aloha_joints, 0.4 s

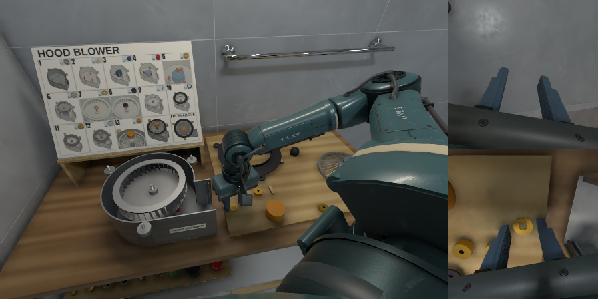R joints 90 71 -115 125 -105 70 71, 340 -292 825, 0 0 -100, 24 97 0, 35. L joints -11 31 -90 30 -67 16 -149, -144 375 396, -42 -10 -90, -75 59 29, 41. Torso joints 374. Base. Head -40 40. Camera 95 -54 1312, 59 -49 -64, -64 -77 0
[-0.185, 0.542, -1.573, 0.531, -1.169, 0.275, -2.600, 0.37, 1.570, 1.236, -2.001, 2.180, -1.830, 1.218, 1.234, 0.32, 0.374, 0.000, 0.000, 0.000, -0.690, 0.697]

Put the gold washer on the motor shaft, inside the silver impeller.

[-0.185, 0.542, -1.573, 0.531, -1.169, 0.275, -2.600, 0.37, 1.561, 1.232, -2.003, 2.175, -1.838, 1.210, 1.236, 0.32, 0.374, 0.000, 0.000, 0.000, -0.689, 0.696]
